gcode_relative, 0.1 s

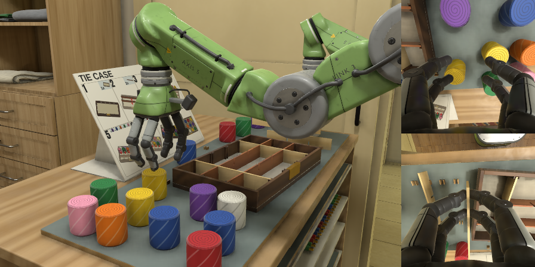R 402 -300 116, 1 0 -100, 2 100 0, 0, tips 19 -6 146, 18 7 146, -18 6 146, -18 -7 146. L 578 170 125, 0 0 -100, 11 99 0, 52, tips 18 34 147, 18 -34 147, -18 -34 147, -18 34 147. Base. Camera 129 771 386, 49 -83 -27, -86 -51 0

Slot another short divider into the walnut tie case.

T1 G91 G1 X5.4 Y22.2 Z0.6 A-0.1 B0.1 C-0.8 S0.0
T2 G91 G1 X0.0 Y0.0 Z0.0 A0.0 B0.0 C0.0 S51.8
